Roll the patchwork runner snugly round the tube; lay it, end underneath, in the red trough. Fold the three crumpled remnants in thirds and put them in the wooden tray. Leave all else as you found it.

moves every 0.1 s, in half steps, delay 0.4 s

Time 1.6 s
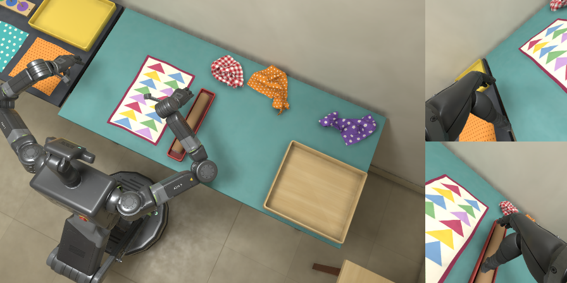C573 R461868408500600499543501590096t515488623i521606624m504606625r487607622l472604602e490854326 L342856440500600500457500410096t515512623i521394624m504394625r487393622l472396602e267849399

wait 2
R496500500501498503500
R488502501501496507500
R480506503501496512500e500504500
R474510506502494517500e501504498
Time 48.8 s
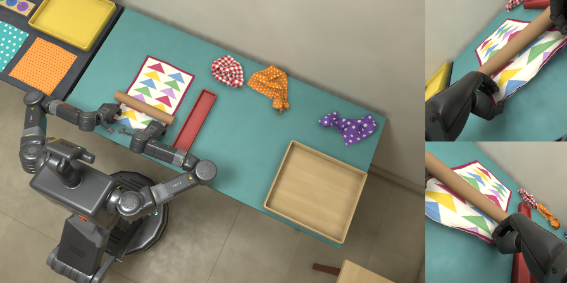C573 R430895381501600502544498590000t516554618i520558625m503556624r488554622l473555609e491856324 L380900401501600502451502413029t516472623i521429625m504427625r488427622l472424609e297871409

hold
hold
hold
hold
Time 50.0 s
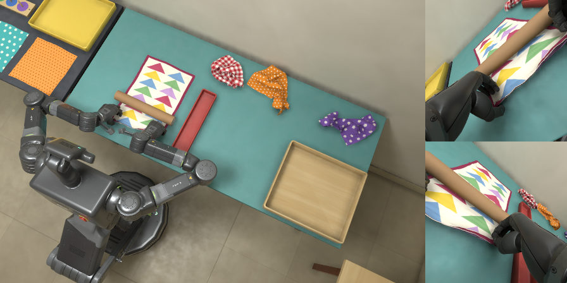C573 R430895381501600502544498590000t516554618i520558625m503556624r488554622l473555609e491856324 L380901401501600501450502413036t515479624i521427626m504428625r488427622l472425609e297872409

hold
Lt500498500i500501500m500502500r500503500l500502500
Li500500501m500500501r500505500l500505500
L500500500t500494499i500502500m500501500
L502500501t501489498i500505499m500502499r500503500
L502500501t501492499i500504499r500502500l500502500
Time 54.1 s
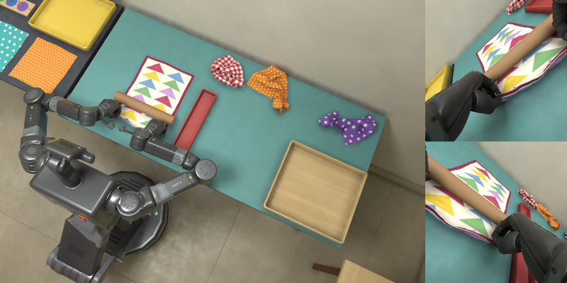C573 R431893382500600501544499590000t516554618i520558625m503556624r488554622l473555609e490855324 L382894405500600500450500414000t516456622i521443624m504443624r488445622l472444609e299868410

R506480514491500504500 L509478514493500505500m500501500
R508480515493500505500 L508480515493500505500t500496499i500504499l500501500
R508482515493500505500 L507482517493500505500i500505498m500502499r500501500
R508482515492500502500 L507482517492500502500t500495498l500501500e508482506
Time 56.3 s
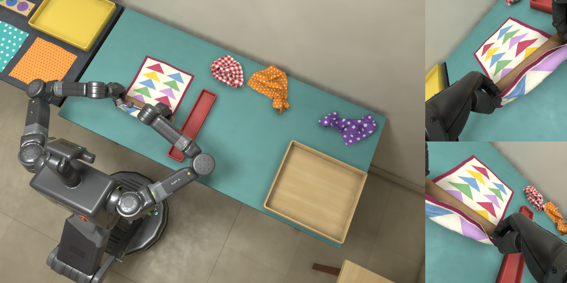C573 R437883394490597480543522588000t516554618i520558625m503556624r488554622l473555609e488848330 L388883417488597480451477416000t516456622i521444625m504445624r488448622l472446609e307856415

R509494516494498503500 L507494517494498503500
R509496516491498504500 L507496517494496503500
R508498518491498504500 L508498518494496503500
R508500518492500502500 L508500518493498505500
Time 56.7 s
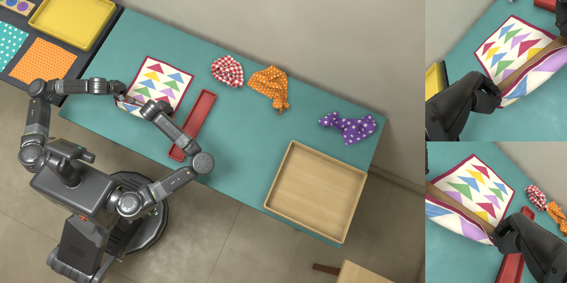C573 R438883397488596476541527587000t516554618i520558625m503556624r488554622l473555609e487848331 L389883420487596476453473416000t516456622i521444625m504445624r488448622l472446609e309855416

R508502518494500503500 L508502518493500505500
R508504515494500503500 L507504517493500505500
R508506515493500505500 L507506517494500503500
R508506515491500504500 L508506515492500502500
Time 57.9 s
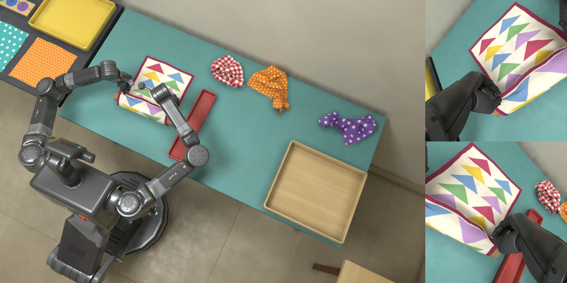C573 R443886407481590460538544581000t516554618i520558625m503556624r488554622l473555609e482848339 L393886430479590461458456421000t516456622i521444625m504445624r488448622l472446609e318854416

R501504503497500501500 L503506504497500501500
R500502500
hold
hold
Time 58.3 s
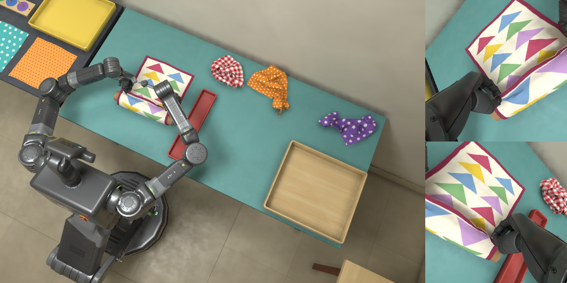C573 R444888409479587456536549579000t516554618i520558625m503556624r488554622l473555609e480848341 L394888432477587457459451423000t516456622i521444625m504445624r488448622l472446609e321855416

hold
R500498500 L500498500499500502500
R502500501499500502500 L500500500
R501502503497500501500 L501502503
R501502503 L503504504499500502500
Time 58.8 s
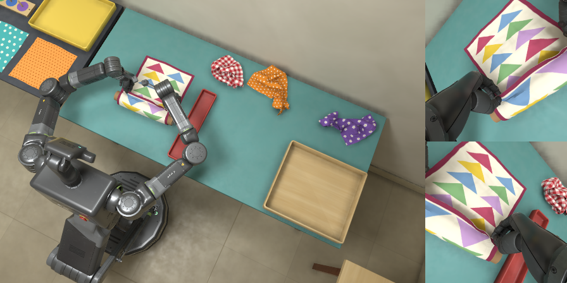C573 R444889410479587455536550579000t516554618i520558625m503556624r488554622l473555609e480849342 L395889433477587456459450423000t516456622i521444625m504445624r488448622l472446609e321855416

R501502503497500501500 L503504504
R503502504 L503502504497500501500
R503504504 L502502505
R501504503498500499500 L502502505497500501500
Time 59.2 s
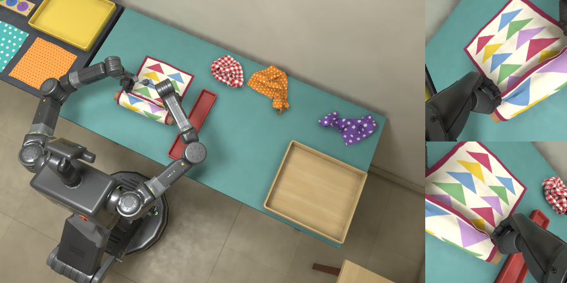C573 R444890410478586454536551578000t516554618i520558625m503556624r488554622l473555609e479849342 L395890433476586456460450424000t516456622i521444625m504445624r488448622l472446609e322855416

R502504501497500501500 L503502504
R502502501 L501502503499500502500
R502500501 L502502501
R500500500
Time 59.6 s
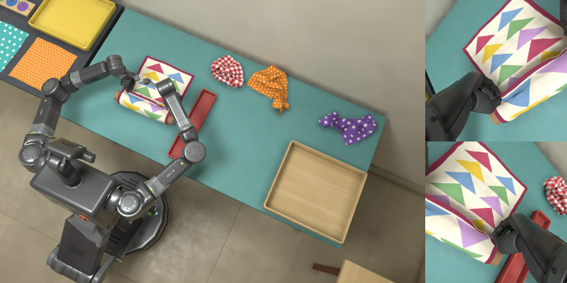C573 R445891411478585453536552577000t516554618i520558625m503556624r488554622l473555609e478849343 L395891435476585454460448425000t516456622i521444625m504445624r488448622l472446609e324855416

hold
L498498499
hold
hold
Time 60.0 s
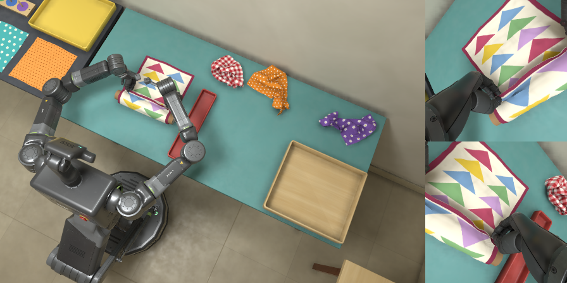C573 R445891412478585452536553577000t516554618i520558625m503556624r488554622l473555609e478849344 L396892435475585453460447425000t516456622i521444625m504445624r488448622l472446609e325855416

hold
Lt500496499i500504499m500501500
Lt500500501i500502500m500499501r500498500l500497500
L499496497t499510502i500495501m500493502r500492500l500492500
L499494497t499513502i500494500m500492501r500489500l499490500
L499492497503498499500t499510501m500495500r500493500l500493500
L499490497506498497500t500510500i500492500m500493500r500491500l500492500
L497488496511498492500t500504500i500497500m500497500r500497500l501496500
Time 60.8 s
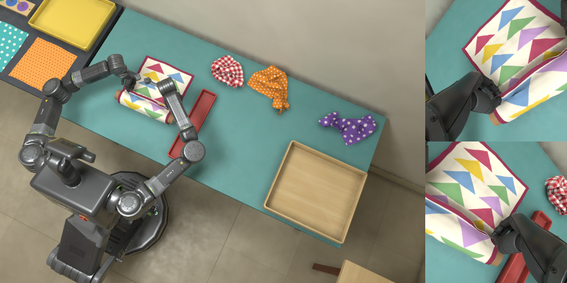C573 R445892412478585452536553577000t516554618i520558625m503556624r488554622l473555609e478849344 L396892435475585453460447425000t516457623i521444625m504445624r488447622l472445609e325855416

L496488495514498491500t500507500i500493500m500493500r500493500l501492500
L495488493516498491500t500503500i500497500m500497500r500497500l500496500
R498498499 L496486491516498491500t500508500i500492500m500492500r500492500l500492500
L496486491518498492500t500504500i500497500m500497500r500497500l500497500e477494501
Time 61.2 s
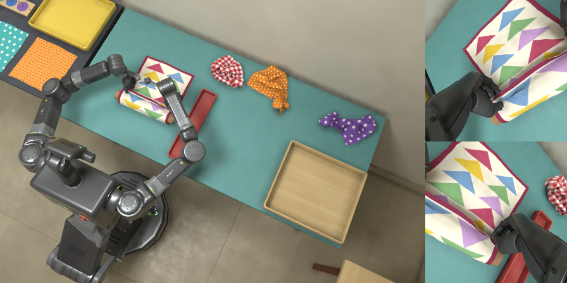C573 R445892412478585452536553577000t516554618i520558625m503556624r488554622l473555609e478849344 L396891435476586455461449424018t515470624i521437625m504437625r488436622l472435609e324855416

L496486491517498493500t500508500i500493500m500492500r500493500l500493500
L495486488518498492500t500503500i500497500m500497500r500497500l500497500
L495486488516498491500t500508500i500492500m500492500r500492500l500493500
L493488487516496491500t500503500i500497500m500497500r500497500l500497500
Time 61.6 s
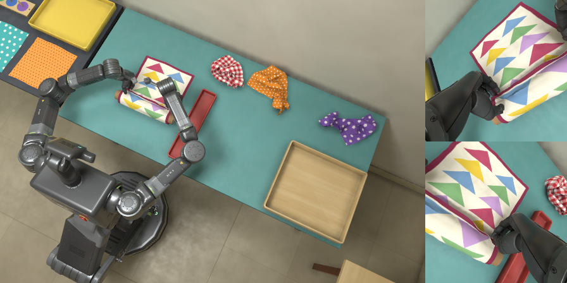C573 R445892412478585452536553577000t516554618i520558625m503556624r488554622l473555609e478849344 L396889435482591464459460418031t515476624i521430625m504430625r488430622l472427610e319856416

L495488488515496492500t500508500i500493500m500493500r500492500l500494500
L494488486515498492500t500503500i500497500m500497500r500497500l500497499
L494490486515498492500t500508500i500493500m500493500r500493500l501496500
L495492484513500493500
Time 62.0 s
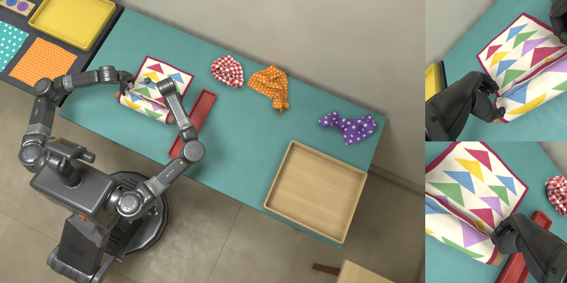C573 R445892412478585452536553577000t516554618i520558625m503556624r488554622l473555609e478849344 L395887433488596475458472414044t515483624i521423625m504423625r488423622l472421610e315855416

L495494484509500496500
L493496483506500497500l500497499
L491500484506500497500
L493500483506500497500
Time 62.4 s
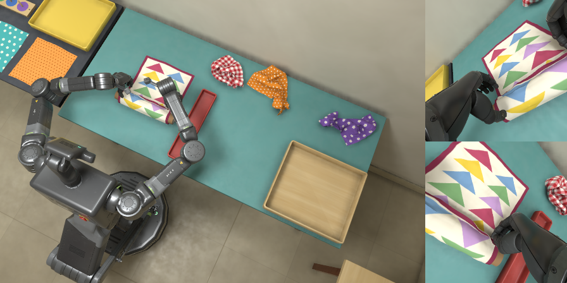C573 R445892412478585452536553577000t516554618i520558625m503556624r488554622l473555609e478849344 L394885432493599486459484410058t514490624i521417625m504417625r488416622l472415609e311856416

L494498486505500498500
L496498486505500498500
L495498488
hold
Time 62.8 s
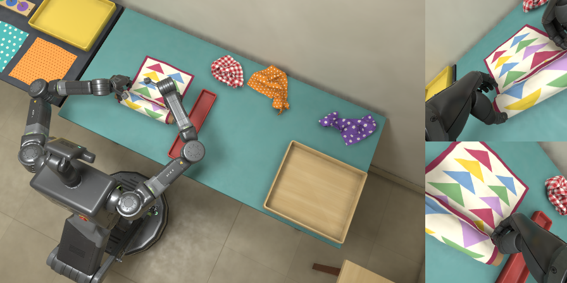C573 R445892412478585452536553577000t516554618i520558625m503556624r488554622l473555609e478849344 L393885429496600491458491410066t514494624i521413625m504413625r488413622l473411609e308856416

hold
hold
hold
Rt503513493i500484494
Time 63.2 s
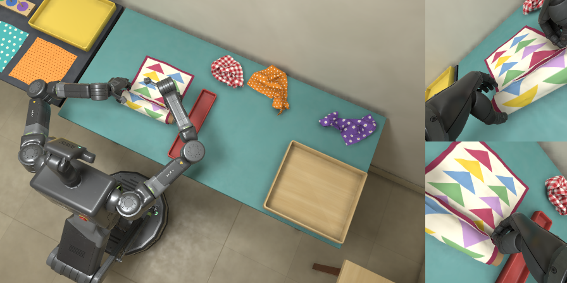C573 R445892412478585452536553577000t516554618i520558625m503556624r488554622l473555609e478849344 L392885426498600495458494409066t514494624i521413625m504413625r488413622l473410609e307857415

Rt501502500i500490497m501497499r500502500l500502500
Rt500483506i501501500m501505501r500508500l500507500
Rt499478506i501504500m500507501r500509500
Rt499477505m500508501r500507500l500507500
R499496497t500489502m500504501
Rm500501500l500503500
Rt500501500
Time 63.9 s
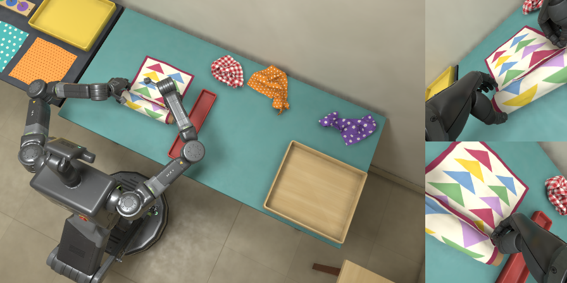C573 R445892412478585452536553577000t516551619i520559625m504556624r488557622l473558609e478849344 L392885426498600495458494409066t514494624i521413625m504413625r488413622l473410609e307857415

R501496498503500499500t500496500i500505500m500505500r500505500l500506500
R499494497506500497500t500495500i500506500r500506500
R499492497512500495500
R497490496515500492500t500492500i500508500m500507500r500507500l500507500
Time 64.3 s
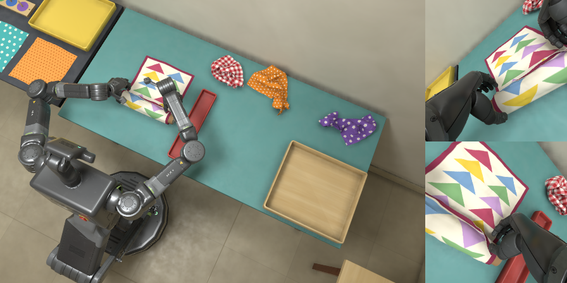C573 R445891412478585452536553577018t515530625i521563625m504563625r488563622l473565609e478849344 L392885426498600495458494409066t514494624i521413625m504413625r488413622l473410609e307857415

R497488496515500492500t500496500i500504500m500504500r500504500l500504500
R497486496516500491500t500492500i500508500m500508500r500508500l500508500
R498486495518500492500t500497500i500502500m500503500r500503500l500503500
R496486491518500492500t500493500i500507500m500507500r500507500l500507500
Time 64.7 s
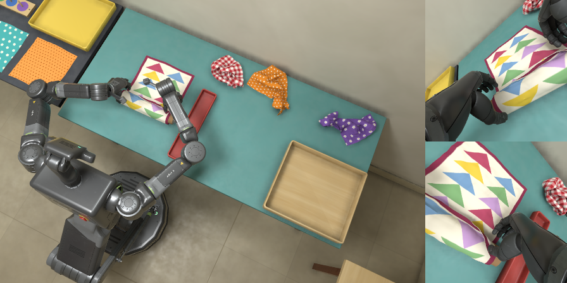C573 R445891412479587455537549579027t515526625i521568625m504568625r488569622l473570609e479849343 L392885426498600495458494409066t514494624i521413625m504413625r488413622l473410609e307857415

R496484491517500493500t500497500i500503500m500503500r500502500l500503500
R494484490517500493500t500493500i500507500m500507500r500506500l500505500
R495484488518500492500t500497500i500503500m500502500r500503500
R493486487516500491500t500493500i500506500m500506500r500506500l500506500
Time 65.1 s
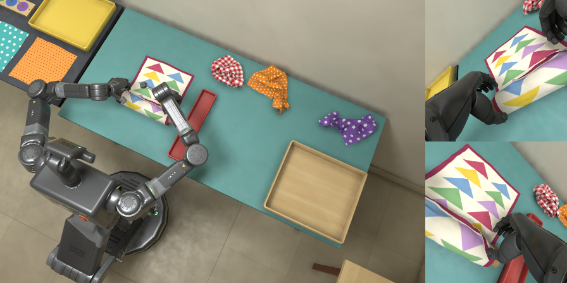C573 R445889412485593466539538584042t515519625i521576625m504576625r487576622l473578609e481849340 L392885426498600495458494409066t514494624i521413625m504413625r488413622l473410609e307857415

R493486487515500492500t500496500i500503500m500503500r500503500l500503500e510492485
R493488487514500494500t500495500i500505500m500505500r500505500l501502500
R493490487512500495500i500503500l500502499
R492496485509500496500
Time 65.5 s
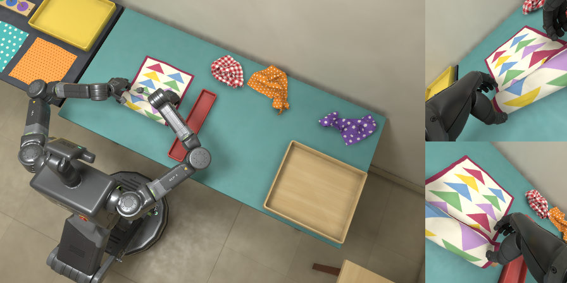C573 R444886411490597478541525588054t515513625i521582625m504582625r487582622l472584609e484849336 L392885426498600495458494409066t514494624i521413625m504413625r488413622l473410609e307857415

R492496485509500496500
R492498482506500497500
R493498483506500497500 L499498497
R492500485505500498500
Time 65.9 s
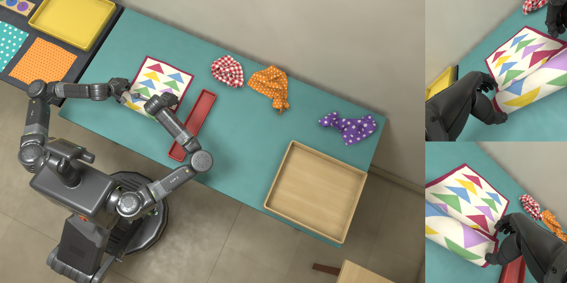C573 R443885409494599487542514590065t515507625i521587625m504587625r487587622l473588609e486848333 L392885426498600495458494409066t514494624i521413625m504413625r488413622l473410609e307857415

R493498487504500497500
R494498490503500499500
hold
hold
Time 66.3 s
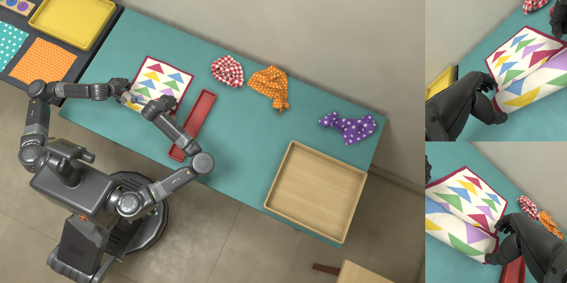C573 R442884406497600492542508590066t515507625i521587625m504587625r487588622l472589609e488848331 L392885426498600495458494409066t514494624i521413625m504413625r488413622l473410609e307857415

hold
hold
R498498495501500498500t500499500l501499501 L497500496503500499500i500499500m500499500r500499500
R498500492504500497500t500498500i500502500m500502500r500502500 L498500495504500497500t501501500i500498500m500498500r500498500l500501501
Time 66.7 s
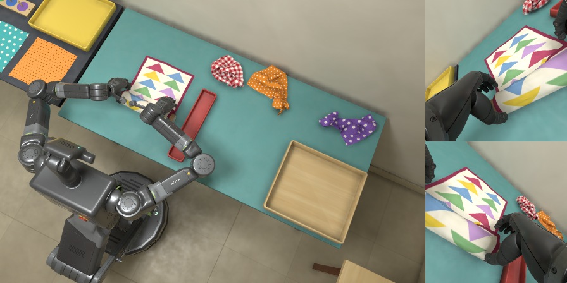C573 R441885404497600495542506590066t515507625i521587625m504587625r487588622l472589609e488849330 L392885426498600495458494409066t514494624i521413625m504413625r488413622l473410609e307857415

R496502491506500497500l501500500 L495502493506500497500
R495504488508500498500t500498500i500502500m500502500r500502500l500503499 L496502491506500497500t500502500i500498500m500498500r500498500l500498500
R495504488508500498500 L494504490508500498500l500497499
R496504486507500495500t500497500i500502500m500502500r500502500l499505498 L495504488508500498500t500502500i500498500m500498500r500498500l500497499
R495506488507500495500 L494504490509500496500t500502500
